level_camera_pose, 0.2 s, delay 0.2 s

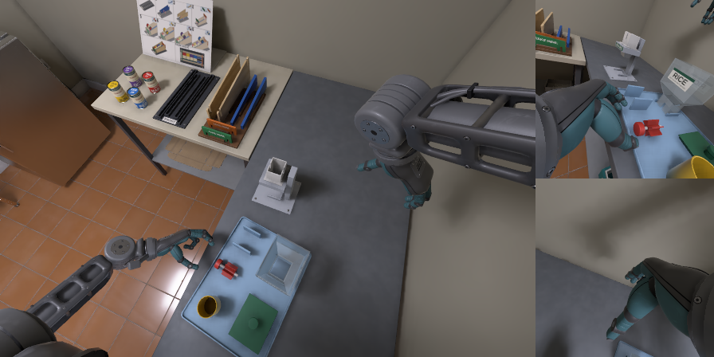R 255 432 213, -5 98 18, 87 13 -47, 96, tips 15 -12 123, 21 106 124, 4 106 125, -13 107 122. L -205 741 105, 70 60 -39, -49 0 -87, 67, tips 15 -6 124, 23 -87 125, 6 -88 125, -10 -40 66. Base. Head 22 63. Camera 804, 0 89 45, 100 0 0
R564608303495598518587513453096t500500500i500500500m500500500r500500500 L449685276570560461451500413067t500500500i500500500m500500500r500500500 B500500500 E500500

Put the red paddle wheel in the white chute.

L454690274570560461451500413056t500496500i500506500m500505500 E499500
